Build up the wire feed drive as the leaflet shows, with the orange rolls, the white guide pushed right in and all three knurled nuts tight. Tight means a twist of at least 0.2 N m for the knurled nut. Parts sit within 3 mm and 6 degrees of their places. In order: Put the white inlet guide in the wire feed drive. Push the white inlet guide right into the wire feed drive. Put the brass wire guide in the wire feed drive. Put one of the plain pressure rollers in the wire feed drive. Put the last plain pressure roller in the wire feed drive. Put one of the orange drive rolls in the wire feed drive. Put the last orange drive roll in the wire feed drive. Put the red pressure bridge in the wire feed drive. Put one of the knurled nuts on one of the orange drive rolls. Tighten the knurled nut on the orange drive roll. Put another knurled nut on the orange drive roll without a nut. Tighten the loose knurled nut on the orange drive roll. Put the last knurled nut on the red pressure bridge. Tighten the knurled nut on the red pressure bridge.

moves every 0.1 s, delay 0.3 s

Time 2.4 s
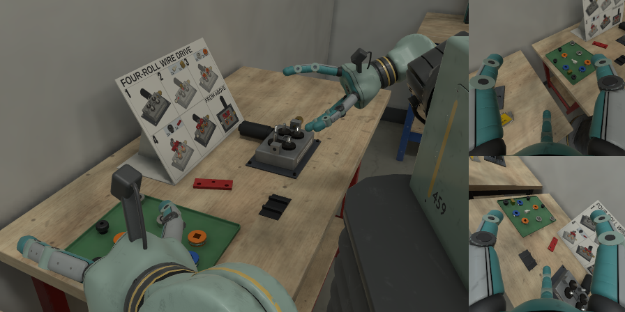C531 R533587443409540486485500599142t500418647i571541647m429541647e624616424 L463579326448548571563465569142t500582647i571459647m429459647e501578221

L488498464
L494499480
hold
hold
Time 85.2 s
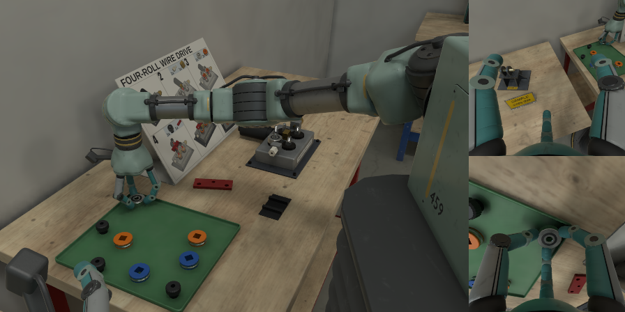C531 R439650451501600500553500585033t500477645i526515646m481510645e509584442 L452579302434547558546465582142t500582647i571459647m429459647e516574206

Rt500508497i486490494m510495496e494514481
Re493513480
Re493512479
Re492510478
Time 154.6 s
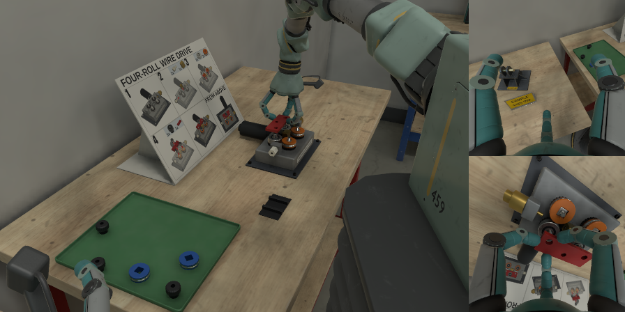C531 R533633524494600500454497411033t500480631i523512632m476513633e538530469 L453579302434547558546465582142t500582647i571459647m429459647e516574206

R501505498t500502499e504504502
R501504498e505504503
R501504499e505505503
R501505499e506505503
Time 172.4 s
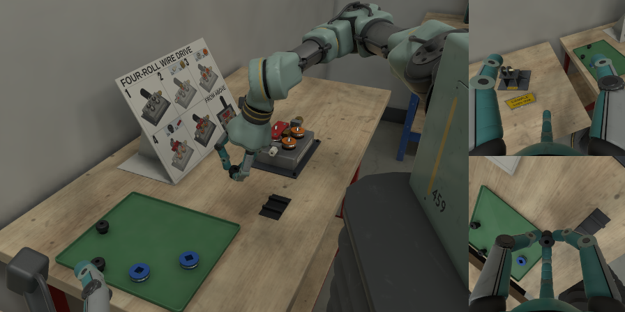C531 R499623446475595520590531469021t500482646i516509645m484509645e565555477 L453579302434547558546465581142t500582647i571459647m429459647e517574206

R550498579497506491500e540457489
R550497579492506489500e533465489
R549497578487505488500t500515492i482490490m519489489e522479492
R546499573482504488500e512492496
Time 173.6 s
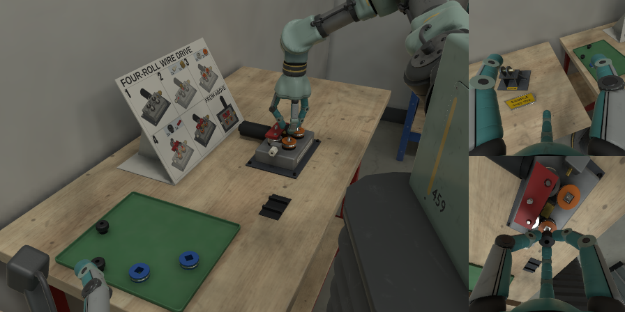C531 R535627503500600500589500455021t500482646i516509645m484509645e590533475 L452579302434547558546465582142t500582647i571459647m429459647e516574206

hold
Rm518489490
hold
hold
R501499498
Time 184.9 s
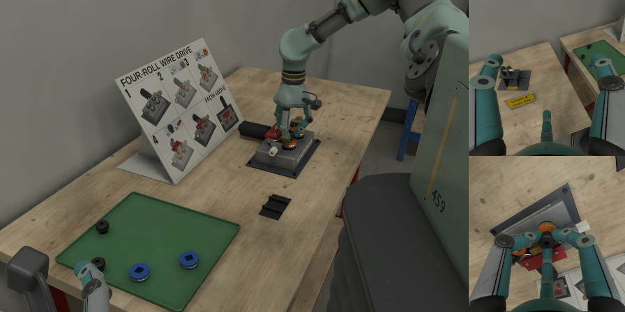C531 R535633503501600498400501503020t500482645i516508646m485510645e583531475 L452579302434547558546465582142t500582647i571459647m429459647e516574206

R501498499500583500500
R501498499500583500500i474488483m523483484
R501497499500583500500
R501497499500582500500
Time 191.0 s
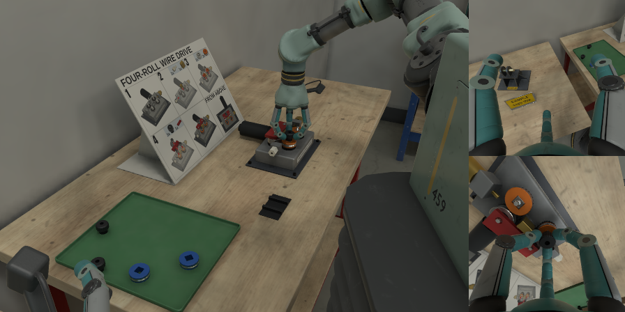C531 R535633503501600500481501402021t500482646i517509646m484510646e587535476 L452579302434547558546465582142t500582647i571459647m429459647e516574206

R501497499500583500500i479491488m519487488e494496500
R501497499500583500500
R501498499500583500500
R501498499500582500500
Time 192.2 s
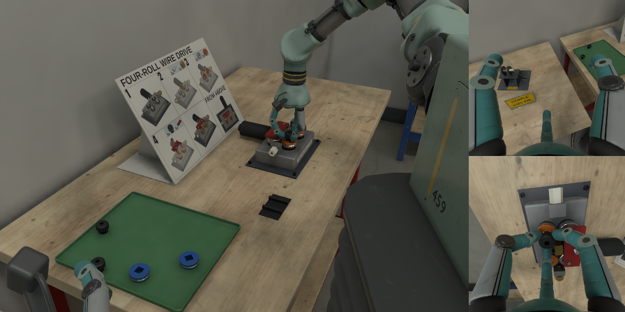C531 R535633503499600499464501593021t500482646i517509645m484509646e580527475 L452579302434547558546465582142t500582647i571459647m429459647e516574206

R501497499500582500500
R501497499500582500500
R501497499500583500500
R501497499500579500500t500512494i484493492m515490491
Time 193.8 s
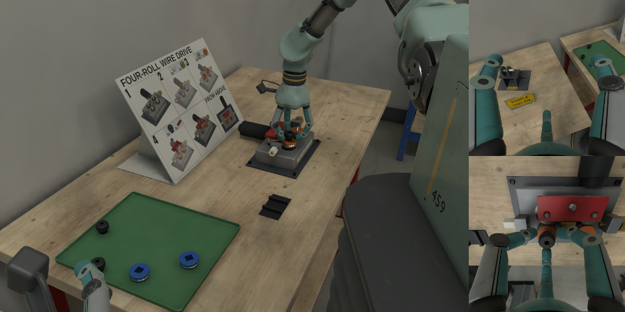C531 R535633503499600501577500563037t500473646i523513646m477513647e570519473 L452579302434547558546465581142t500582647i571459647m429459647e516574206

R501499499500416500500
R501499499500416500500
R501499499500416500500
R501498500500416500500
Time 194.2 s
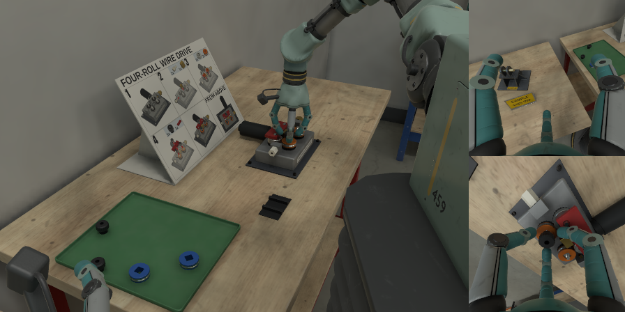C531 R535633503499600500501500600039t500472646i524514647m476513647e577524474 L452579302434547558546465581142t500582647i571459647m429459647e516574206

R501498499500416500500
R501498499500416500500
R501498499500416500500
R500499499500416500500
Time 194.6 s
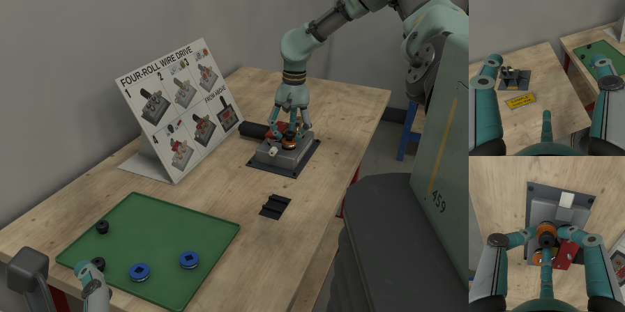C531 R535633503500600499424500565039t500472646i524514647m476513647e582528475 L452579302434547558546465582142t500582647i571459647m429459647e516574206

R501499499500416500500
R500499499500416500500
R501498499500416500500
R501498498500416500500
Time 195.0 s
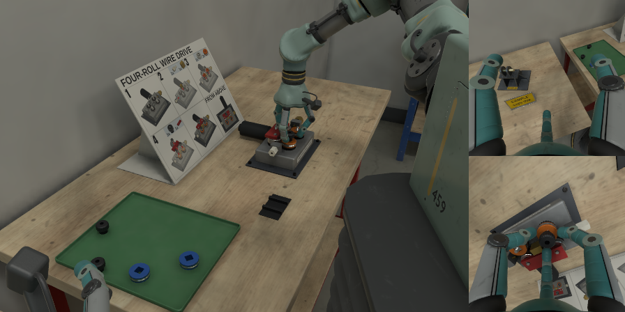C531 R535633503501600499401500483039t500472646i524514647m476513647e584531475 L452579302434547558546465582142t500582647i571459647m429459647e516574206

R501498499500416500500
R501498498500416500500
R501499499500416500500
R501498499500416500500
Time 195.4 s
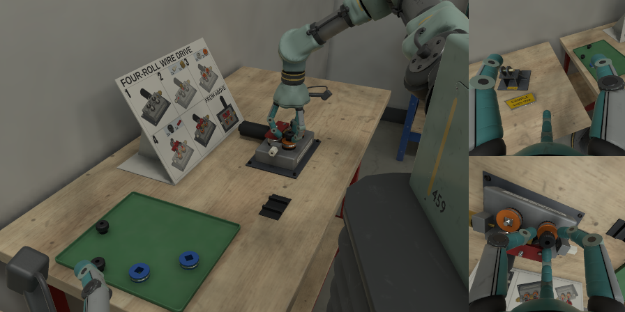C531 R535633503501600500450500413039t500472646i524514647m476513647e586534476 L452579302434547558546465582142t500582647i571459647m429459647e516574206

R501499499500416500500
R501498499500420501500e507508500
R502498499500440500500
R501498499500464501500
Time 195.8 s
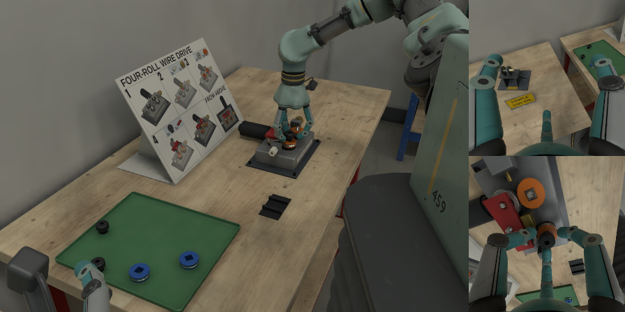C531 R535633503501600501535500406039t500472646i524514647m476513647e587535476 L452579302434547558546465582142t500582647i571459647m429459647e516574206

hold
hold
hold
hold
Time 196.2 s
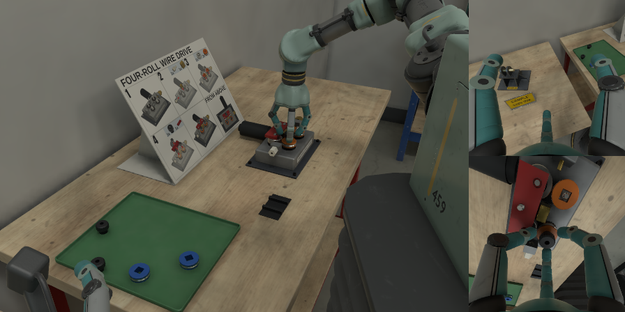C531 R535633503500600501582500443039t500472646i524514647m476513647e589537476 L453579302434547558546465582142t500582647i571459647m429459647e516574206

R501498499500503500500t500504500i496498500m504498500
R501498499500507500500i495497500
R501498499500510500500t500504500m504498500
R501499499500514500500t500504500i495497500m504498500
R501499499500532500500t500504500i496497500m504498500
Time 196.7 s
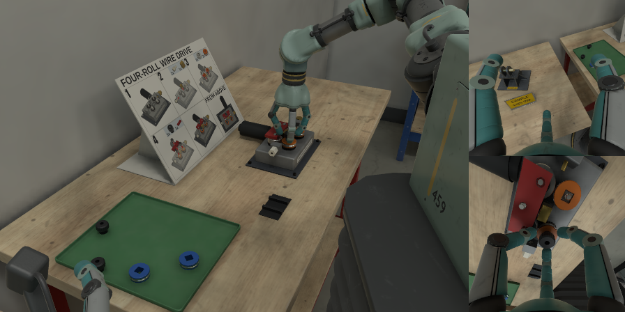C531 R535633503500600501584500445038t500473646i524514647m477513647e589537476 L452579302434547558546465582142t500582647i571459647m429459647e516574206

R501499499500552500500t500504500
R501498499500569500500t500502499i495497498m504497498
R501498499500577500500t500509496i485493492m513492493
R501498499500580499500t500516491i476489485m521487486
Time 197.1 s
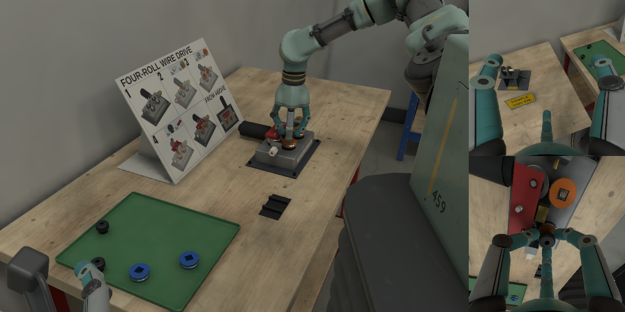C531 R535633503500600501575500434026t500479646i518510647m482511647e589537476 L452579302434547558546465582142t500582647i571459647m429459647e516574206

R501498499500582500500t500519490i475488483m523485484e494498501
R500498499500582500500t500519490i474487483m524485483
R501497499501582500500t500521488i471485480m527483480
R501497500500582500500t500523487i470484478m529482479
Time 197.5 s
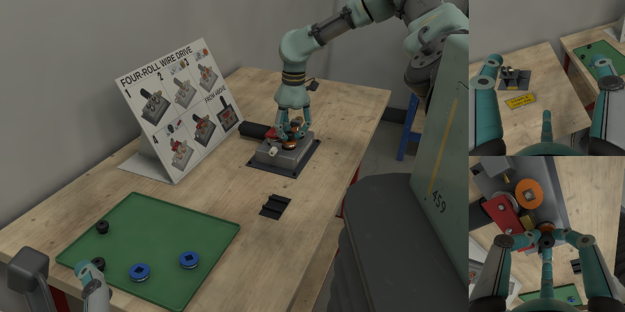C531 R535633503501600500511500401022t500481646i517508646m484510646e587535476 L452579302434547558546465582142t500582647i571459647m429459647e516574206

R501497500500582500500i469484478
R501497500500583500500i469484477m529482478
R501497499500583500500
R501497499500583500500
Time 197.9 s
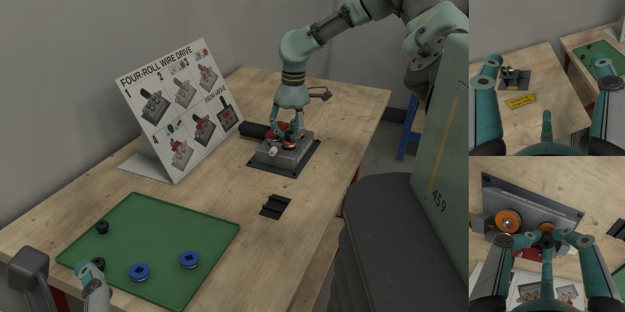C531 R535633502501600499432500427021t500481645i516508646m484510645e586534476 L453579302434547558546465582142t500582647i571459647m429459647e516574206

R501497499500578500500
R501497499500558500500
R501497499500535500500
hold
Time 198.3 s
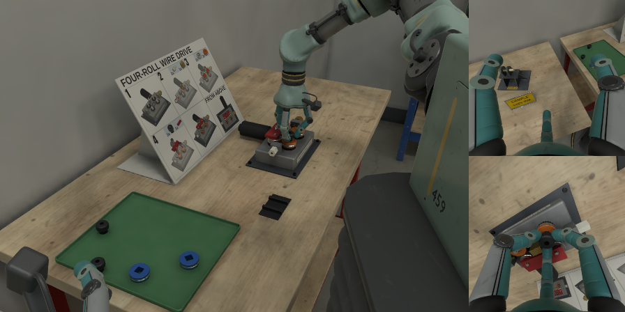C531 R535633503500600499400500504021t500481645i516508646m485510645e584531475 L452579302434547558546465582142t500582647i571459647m429459647e516574206

hold
Ri468486478m528480479
hold
R501497499500502500500
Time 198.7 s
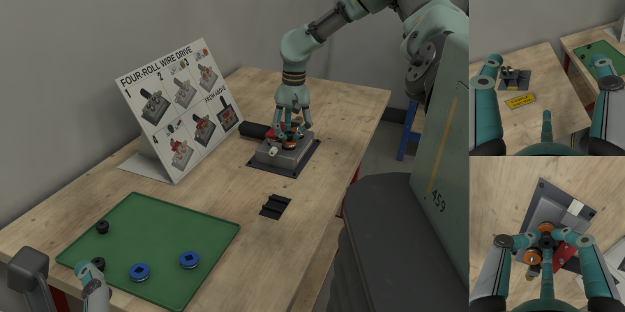C531 R535633503500600499414501551021t500481645i517507645m485511645e582529475 L452579302434547558546465582142t500582647i571459647m429459647e516574206

R501497499500509500500
R501497499500519500500i469488479m527480479
R501497500500526500500
R501497499500530500500
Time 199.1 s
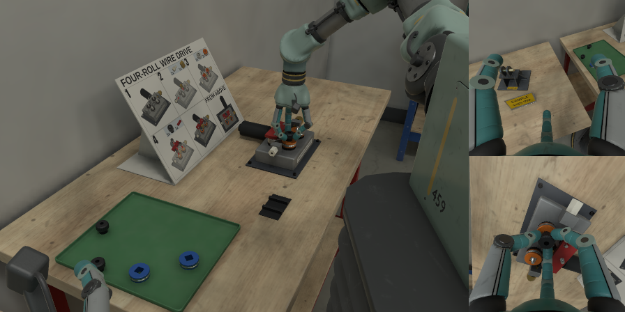C531 R535633502500600499415501553021t500481645i516506645m485511645e582529475 L452579302434547558546465582142t500582647i571459647m429459647e516574206

R502497499500532500500
R502497499500533500500i469489479m526479479e497498500
R502497499500533500500
R501497499500532500500
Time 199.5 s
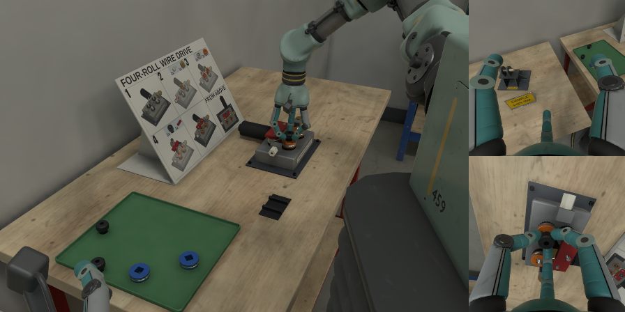C531 R535633503500600499431501573021t500481645i516506645m485511645e581528475 L452579302434547558546465582142t500582647i571459647m429459647e516574206

R501497499501532500500i468491479m525477479
R501497499501531500500
R501497499500527500500i466494479m524477480
R501497499500521500500
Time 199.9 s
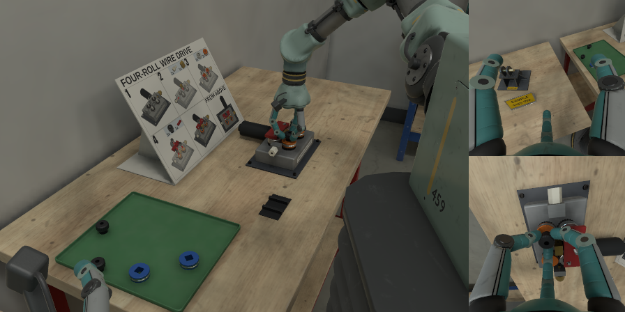C531 R535633503499600499459501591021t500482645i518504645m485511645e580527475 L452579302434547558546465582142t500582647i571459647m429459647e516574206

R501497499500516500500t500522488m522475481
R501497499500513501500i466495480m521474481
R501497499500512501500
R501498499500500500500t501521488i466497480
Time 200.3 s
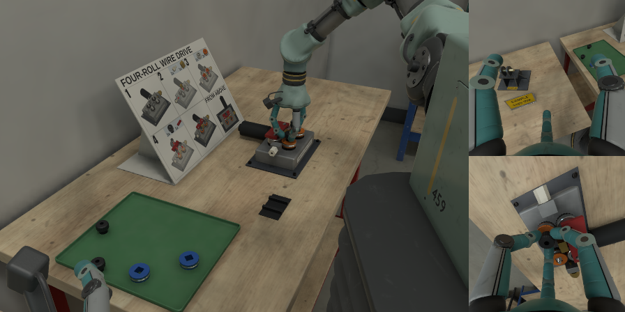C531 R535633503499600499485501599020t500482645i518504645m487512645e579526475 L452579302434547558546465582142t500582647i571459647m429459647e517574206

Rm520473480
hold
hold
hold
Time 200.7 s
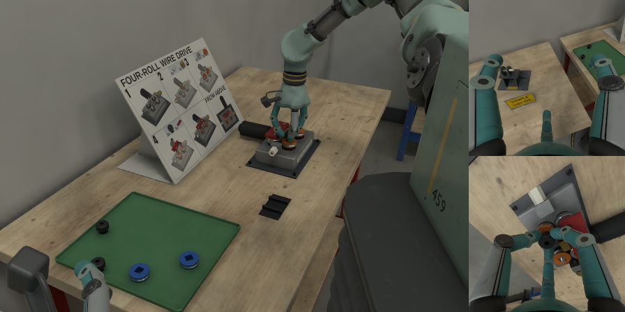C531 R535633503499600499493501600020t500482645i517505645m486512645e579525475 L452579302434547558546465582142t500582647i571459647m429459647e517574206

Rt501520489i468495481m521474481
Rt500510495i485495493m512489493
R501497499t500499500i500499500m500500501
R501495499t500498500i501501500m499501500
R501494498t500498500i501502500m497501500
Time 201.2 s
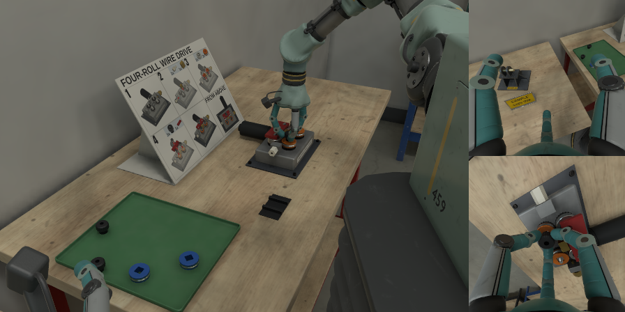C531 R535633503499600499489501599020t500481645i517506645m486512645e579526475 L452579302434547558546465582142t500582647i571459647m429459647e516574206

Rt500497499i502503499m496501499
Rt500495500i505505500m494501500
Rt500495501i505506500m494500500
Rm495500501
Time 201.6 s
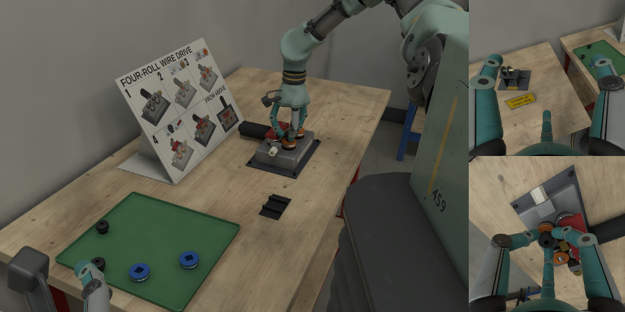C531 R535632503499600499490501599026t500478645i519507646m484514646e579525475 L452579302434547558546465582142t500582647i571459647m429459647e516574206

Ri501503501
hold
R501497499m499500500
R501491499
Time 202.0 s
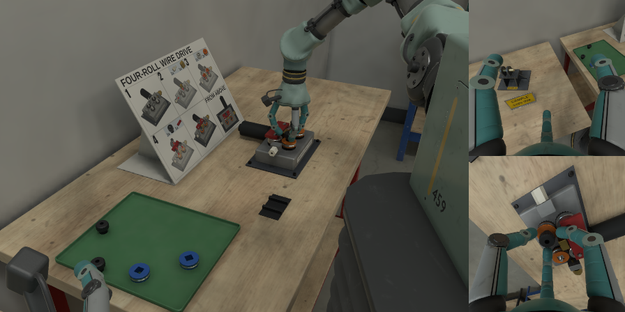C531 R535632502499600499490501599037t500473646i524513646m478514646e579525474 L452579302434547558546465582142t500582647i571459647m429459647e516574206

R501485499t500499500
R501485499e506495498
Ri500501500e507499499
Re509506501
R500495498t500499501i502501500m498501501
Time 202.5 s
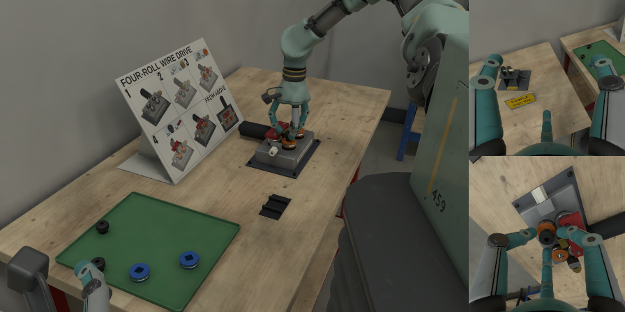C531 R535630503499600499490501599038t500473646i524513647m477514646e579524474 L452579302434547558546465582142t500582647i571459647m429459647e516574206

R493489491502497501500e507499499
R484483481506494502500t500499500m498500500e503491497
R470484466512487504500e498486496
R459488453518479507500e490486496
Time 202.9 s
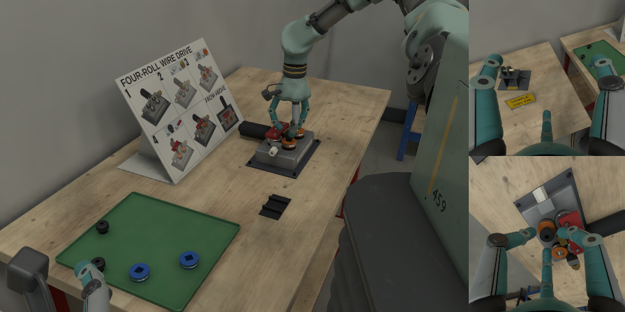C531 R535628502499600499490501599040t500472647i524514647m476514647e581524474 L453579302434547558546465582142t500582647i571459647m429459647e516574206

R450494443522469508500e483495500
R445497439524460508500
R443498437525451507500
R443498438526444505500
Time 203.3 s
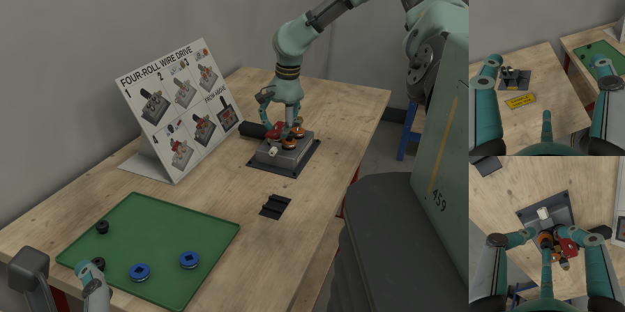C531 R526624494495599511476488596042t500471646i525514647m475514646e582521473 L453579302434547558546465582142t500582647i571459647m429459647e516574206

R443498439527440504500
R443497440529439502500
R443497441529439500500
R443497441529440498500e479614498
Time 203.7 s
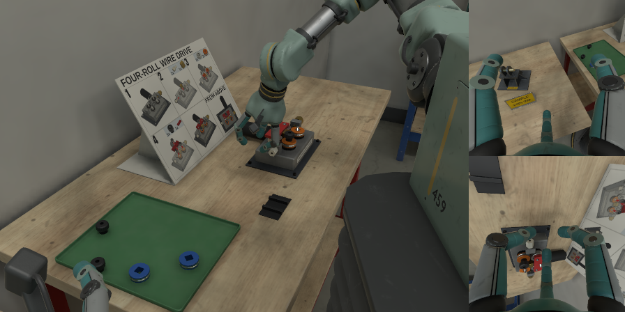C531 R508624475479593529435464567042t500471646i525514647m475514646e576526475 L452579302434547558546465582142t500582647i571459647m429459647e516574206

R444497442529441496500e473612488
R444497442529442495500
R444498440530443495500
R443498440530443494500
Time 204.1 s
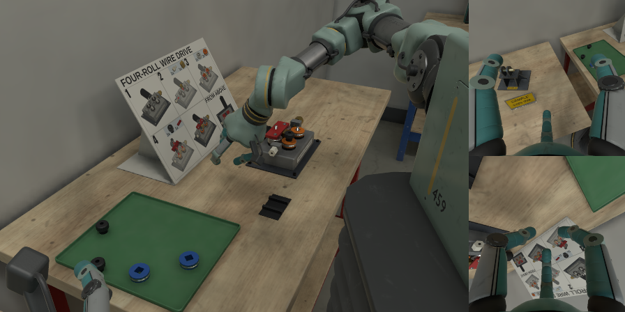C531 R490624458458584535411455503042t500471646i525514647m475514646e570552478 L452579302434547558546465582142t500582647i571459647m429459647e516574206

R442498440528443489500
R442498441525443482500
R441497441521442474500
R440497441517441468500
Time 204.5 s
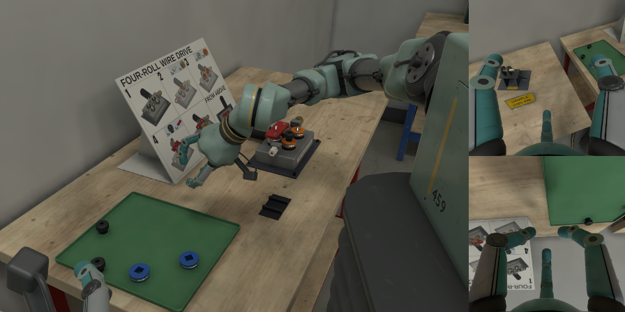C531 R472624440443577530426469440042t500471646i525514647m475514646e559580471 L452579302434547558546465582142t500582647i571459647m429459647e516574206

R440498441513440465500
R441501442510442465500
R444506445506449467500
R449512448503456470500
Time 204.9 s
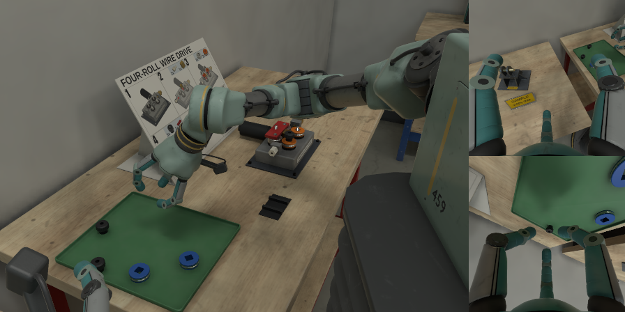C531 R454625423452586515471501404042t500471646i525514647m475514646e537588461 L452579302434547558546465582142t500582647i571459647m429459647e516574206

R458521456501465473500
R467529466500473476500
R480532478499482483500
R490530489499489489500
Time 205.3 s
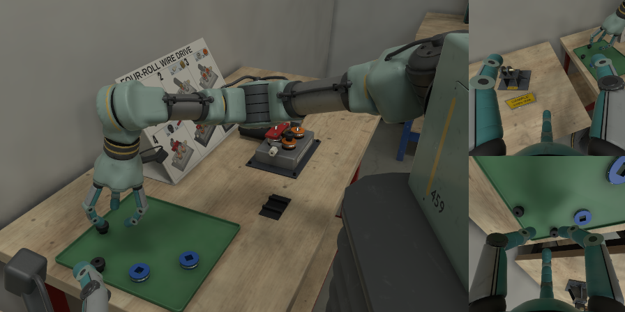C531 R437628406481598503525507404042t500471646i525514647m475514646e510585443 L452579302434547558546465582142t500582647i571459647m429459647e516574206

R498522496
hold
hold
hold
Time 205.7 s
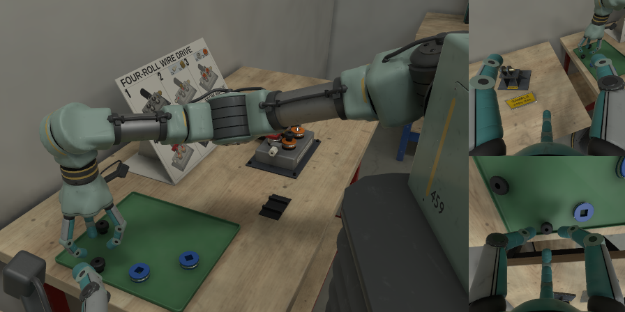C531 R431637398500600500545500411042t500471646i525514647m475514646e497584425 L452579301434547558546465581142t500582647i571459647m429459647e517574206

hold
R501499500
hold
R501502500
R501507500501500501500
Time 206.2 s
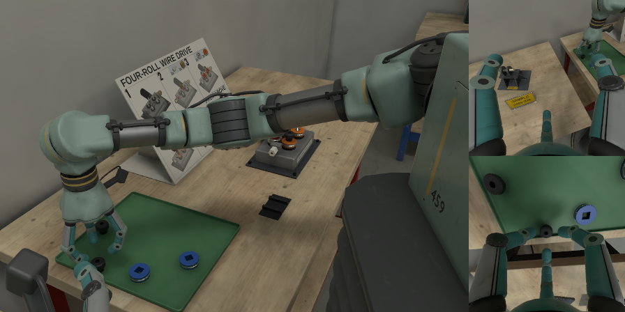C531 R431640399501600499546499411042t500471646i525514647m475514646e497585423 L452579301434547558546465581142t500582647i571459647m429459647e517574206

R501513500
R501516500
R501517501
R501515501
R501511501
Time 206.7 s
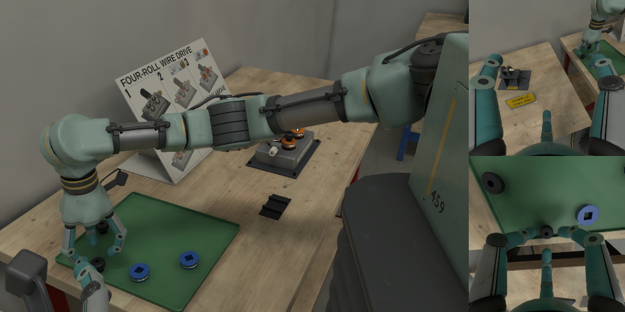C531 R430641398500600500546500411042t500471646i525514647m475514646e497586422 L452579301434547558546465581142t500582647i571459647m429459647e517574206

R501506500t500502500i497499500m502499500
R502503500t500510500i490495500m509495500
Rt500504499i493496498m507497498
Rt500501500i498499500m501500500
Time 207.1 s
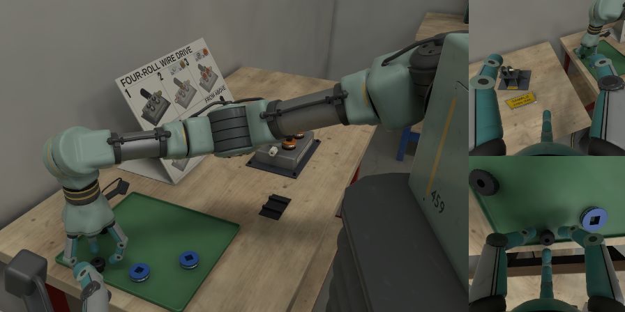C531 R430647399500600500546500411042t500471646i525514647m475514646e498588421 L452579301434547558546465581142t500582647i571459647m429459647e517574206

Rt500504500i497498500m504498500
Rt500511496i488493494m512493495
Rt500500501i499499500m500500501
Rt500501500i497498499m503499499
